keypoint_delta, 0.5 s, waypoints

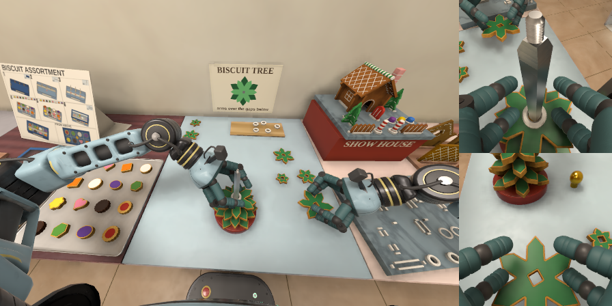R 215 385 182, -78 61 14, 18 0 98, 34, tips 19 -27 116, 19 23 115, -19 34 118, -19 -34 118. L 22 343 181, 73 60 -31, -39 0 -92, 34, tips 19 25 131, 19 -25 131, -19 -25 131, -19 25 131. Base. Head 3 47. Camera 460, 0 73 68, 100 0 0

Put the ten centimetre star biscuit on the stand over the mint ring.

R432371510502498484490498476t500500500i500500500m500487497r500513497 L460470520498500496502500504t500500500i500499500m500499500r500501500 B500500500 E501500
